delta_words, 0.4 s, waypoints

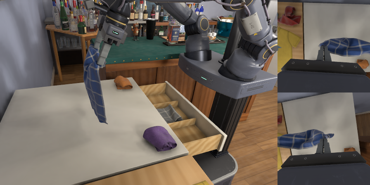R -165 201 739, -37 92 -11, -27 0 96, 2. L -114 202 559, -37 92 -10, -26 0 96, 2. Base. Camera 1301, 2 49 87, 100 -4 0

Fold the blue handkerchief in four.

R left 52 up 16 away 5 tipnear 2 ccw 4 tipleft 5 close 1 L left 40 up 16 away 6 tipnear 2 ccw 4 tipleft 6 close 2 B500500500
